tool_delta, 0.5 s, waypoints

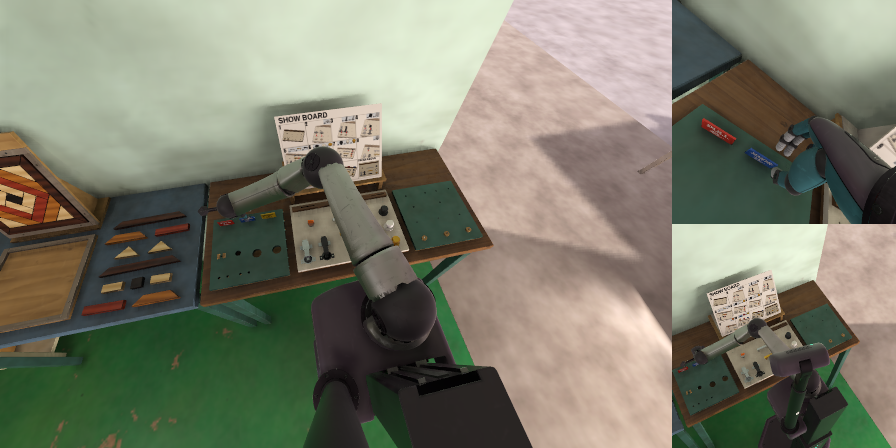R -364 805 513, 0 100 -1, -20 1 98, 25, tips 15 27 124, 24 67 125, 6 67 125, -10 40 66, -21 39 60. Base. Head -12 60. Camera 1751, 0 87 50, 100 0 0

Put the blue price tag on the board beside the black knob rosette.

R516505517499500500499t500500500i500500500m500500499r500500499l500500500
